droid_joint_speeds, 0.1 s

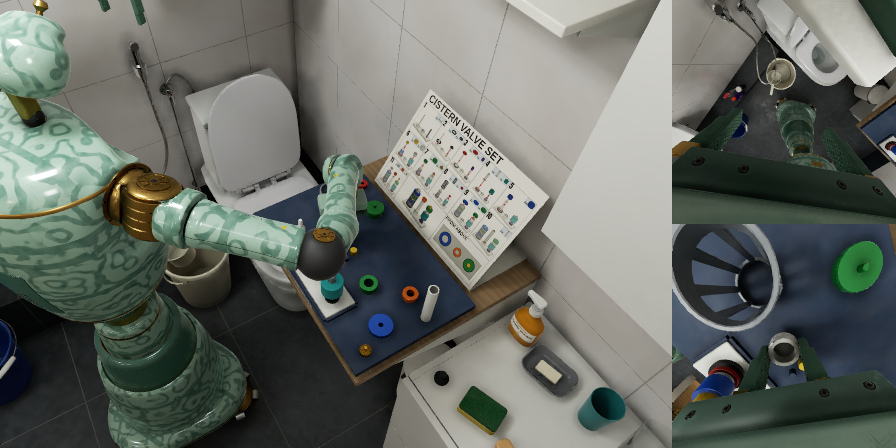R joints 71 79 -85 105 -125 88 -40, 387 -443 58, 0 0 -100, 65 -76 0, 39. L joints 135 38 -113 84 162 -121 83, 478 245 392, 0 0 -100, 0 -100 0, 110. Torso joints 419. Base. Camera -319 -826 1115, 53 30 -79, 50 -87 1

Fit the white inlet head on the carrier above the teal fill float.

[0.27, 0.28, 0.10, 0.27, 0.01, 0.41, -1.26, 0.70, -0.01, -0.02, 0.00, -0.02, 0.00, 0.00, 0.00, 0.00, 0.000, 0.000, 0.000, 0.00]
